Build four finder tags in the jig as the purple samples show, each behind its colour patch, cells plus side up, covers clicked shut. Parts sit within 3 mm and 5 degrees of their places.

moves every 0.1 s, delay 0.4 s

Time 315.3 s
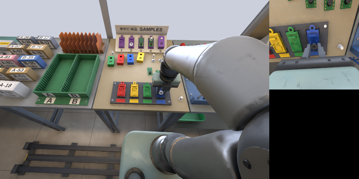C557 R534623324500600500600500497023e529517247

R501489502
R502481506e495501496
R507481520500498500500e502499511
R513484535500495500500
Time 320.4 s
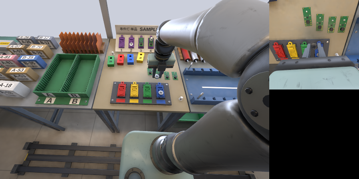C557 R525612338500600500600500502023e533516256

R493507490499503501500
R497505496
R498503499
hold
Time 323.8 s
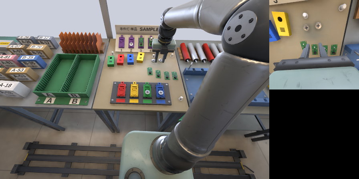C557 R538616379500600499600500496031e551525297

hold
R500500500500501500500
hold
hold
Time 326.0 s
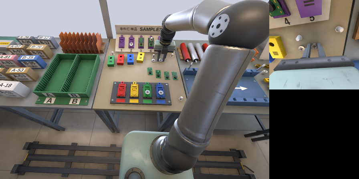C557 R542627389500600499600500492023e553531307

R473485460
R472490458500499500500
R472493457
R471496457499499501500
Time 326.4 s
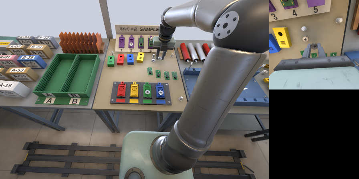C557 R536615380500600500600500492023e548523294

R470498457
R471499457499499500500
R471501457
R472504458500499500500
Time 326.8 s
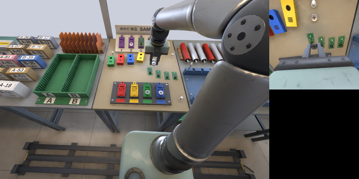C557 R524611361500600501600500493023e540518277

R473506460500499500500
R476508465
R480509471499499501500
R487508480
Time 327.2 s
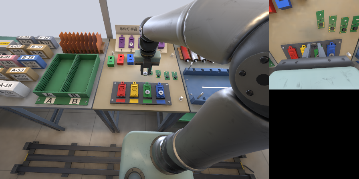C557 R511612342500600500600500495023e534516261

R492507488500499500500
R496505495
R499503499
R500502501
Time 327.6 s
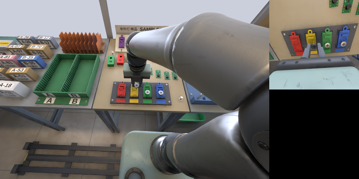C557 R501615328500600500600500496023e532516252

hold
hold
hold
R500507500
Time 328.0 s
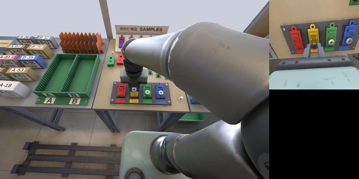C557 R500617325500600500600500497023e532516252

R500514500
R500515500
R500511500
hold
hold
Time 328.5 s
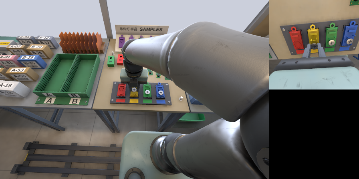C557 R500619326500600500600500497023e532516254

hold
R500502500500500500510
R500501500500500500508
hold
R501497501
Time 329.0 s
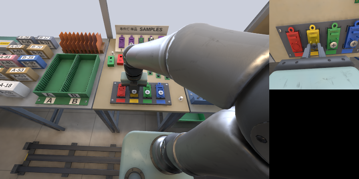C557 R500622326500600500600500497023e533516256

R501488502
R503479507
R510479521
R518484536
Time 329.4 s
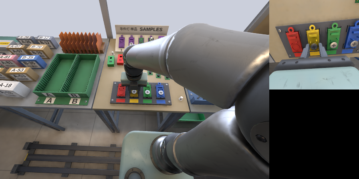C557 R500622326500600500600500497031e533516256

R523490545
R523494546
R523498547
R523500547
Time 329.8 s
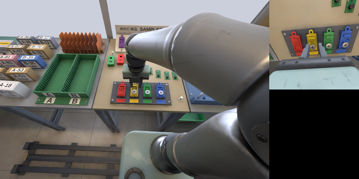C557 R504614335500600500600500497031e534516259

R523503547e518509542
R523504546
R524506546500501500500
R522507545
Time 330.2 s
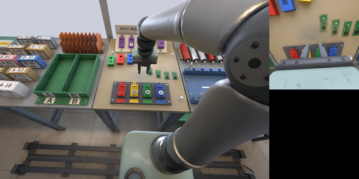C557 R514613356500600500600500497031e539518276

R520509543
R518510538
R513509527501500500500
R508506517501501500500
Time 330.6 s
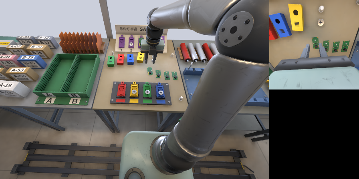C557 R525615376500600499600500496031e547524295

R504503508
hold
hold
R500502500500494500500
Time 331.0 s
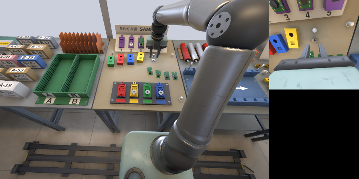C557 R531619389500600500600500495031e550530306

R500507501500490500500
R500517501500493500500
R500524500500497500500
R500518500
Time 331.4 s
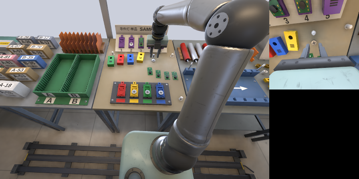C557 R531619389500600500600500499031e550530306

hold
hold
R500500500500500500488
hold
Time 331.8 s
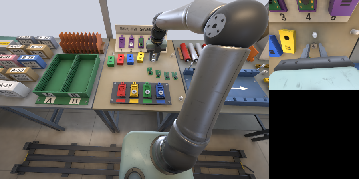C557 R531627389500600500600500506031e551532309

hold
hold
hold
hold
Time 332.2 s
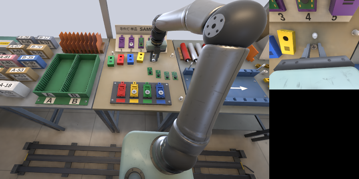C557 R531627389500600500600500506023e551532309

R498489497
R495477493
R487472482500501500500
R478474471
R471479463500501500500
R469485460500502500500
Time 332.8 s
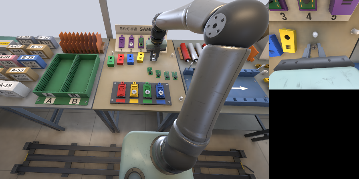C557 R530622388500600500600500506023e550530307

R469490459
R468493458499501500500
R467496458499501500500
R468498458500502500500
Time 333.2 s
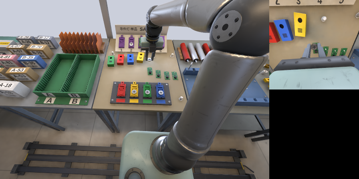C557 R518613373500600500600500503023e544522292

R468500458
R468501458499501501500
R468504458499501501500
R469506460500501500500
